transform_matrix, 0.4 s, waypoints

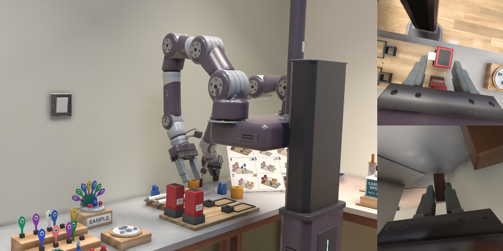R 588 -350 59, 32 -61 -72, 89 45 2, 23. L 241 163 169, -49 0 -87, 0 100 0, 53. Base. Camera -815 1225 509, 71 -70 -10, -70 -71 2
right matrix: -0.320 0.890 0.324 0.588 0.651 0.455 -0.608 -0.350 -0.689 0.016 -0.725 0.059; gripper: 0.023
left matrix: -0.872 -0.002 -0.489 0.241 -0.003 1.000 0.000 0.163 0.489 0.002 -0.872 0.169; gripper: 0.053
base: 0.000 0.000 0.000

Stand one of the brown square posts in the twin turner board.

right matrix: -0.559 0.574 0.599 0.547 0.242 0.803 -0.545 -0.264 -0.793 -0.159 -0.588 0.089; gripper: 0.000
left matrix: -0.873 -0.003 -0.488 0.240 -0.003 1.000 0.000 0.164 0.488 0.001 -0.873 0.169
